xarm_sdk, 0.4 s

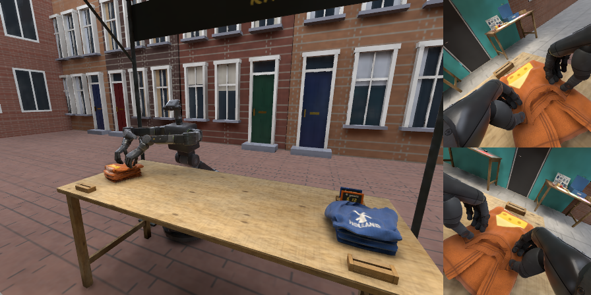R 595 -46 91, 2 28 -96, 100 8 5, 14, tips 15 32 124, 21 61 125, 4 61 126, -12 62 122, -28 64 109. L 599 73 91, 0 -27 -96, -99 16 -5, 14, tips 15 -32 125, 21 -62 126, 4 -61 125, -12 -61 122, -28 -64 110. Base. Camera 1349 1440 545, -79 -58 -22, -59 81 0
right.set_servo_cartesian([594.5, -45.7, 91.1, 177.3, -15.8, 95.1])
right.set_gripper_position(125)
right.move_thumb(15.4, 32.2, 124.5)
right.move_index(21.1, 61.2, 125.0)
right.move_middle(3.9, 61.3, 125.5)
right.move_ring(-12.4, 61.9, 121.7)
right.move_little(-27.7, 64.1, 109.1)
left.set_servo_cartesian([599.4, 72.7, 91.2, -177.2, -15.3, -100.2])
left.set_gripper_position(122)
left.move_thumb(15.1, -32.4, 124.5)
left.move_index(20.9, -61.5, 125.7)
left.move_middle(4.1, -60.9, 124.9)
left.move_ring(-12.3, -61.5, 121.9)
left.move_little(-27.9, -63.7, 109.5)
base.move(0.0, 0.0, 0.0)

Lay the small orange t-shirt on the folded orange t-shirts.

right.set_servo_cartesian([594.0, -45.3, 84.9, 177.3, -15.8, 95.1])
right.set_gripper_position(126)
right.move_thumb(15.5, 32.3, 124.5)
right.move_index(21.1, 60.4, 125.1)
right.move_ring(-12.4, 61.4, 121.7)
right.move_little(-27.6, 63.4, 109.1)
left.set_servo_cartesian([599.3, 72.2, 85.6, -177.1, -15.3, -100.2])
left.move_thumb(15.3, -32.3, 124.6)
left.move_index(20.8, -61.7, 125.8)
left.move_middle(4.1, -60.8, 124.9)
base.move(0.0, 0.1, 0.0)
